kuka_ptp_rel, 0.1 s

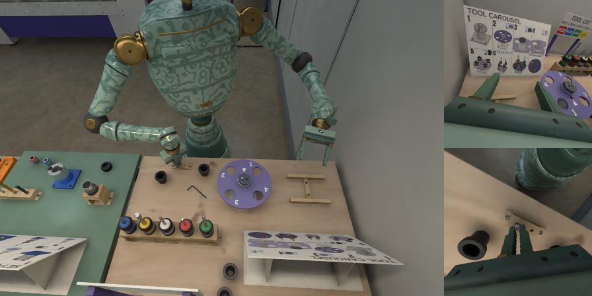R joints 27 49 -67 120 70 -100 81, 278 -212 38, 0 0 -100, -25 97 0, 9. L joints 34 50 -37 87 -92 36 -54, 595 267 228, 69 -61 -40, -66 -75 1, 75. Torso joints 424. Base. Camera 921 -215 971, -56 20 -81, 38 93 -3

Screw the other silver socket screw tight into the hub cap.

R: PTP_REL {A1 0.70, A2 0.36, A3 0.13, A4 1.29, A5 1.40, A6 -1.40, A7 0.91}
R: GRIP(0.4)
